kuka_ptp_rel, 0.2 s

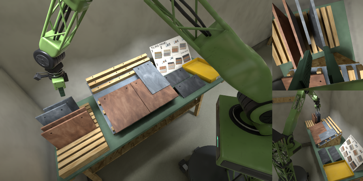R joints -13 39 90 0 31 -42, 973 209 288, 33 7 -94, 78 -58 22, 27. Torso joints 721. Camera 321 501 712, 39 -65 -65, -90 -40 -15

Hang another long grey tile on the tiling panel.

PTP_REL {A1 -0.29, A2 4.37, A3 -9.56, A4 0.27, A5 13.11, A6 0.08}
